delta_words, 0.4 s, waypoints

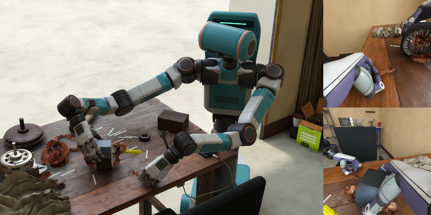R -233 1062 1557, 61 79 2, 5 -1 -100, 93, tips 15 -14 121, 22 104 119, 4 108 122, -12 109 117, -28 98 101. L -67 1149 1487, -44 84 32, 60 0 80, 0, tips 19 -37 101, 19 -58 102, 7 -35 83, -9 -31 75, -18 -31 67. Camera 1145, 0 49 87, 100 0 0

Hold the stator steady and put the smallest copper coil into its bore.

R right 1 down 3 near 1 tipaway 1 close 3t502532502i498483504m500488502r501497501l500500500 L up 4 away 1 tipaway 1t501485493i503513492m500502494r500502494l502501494
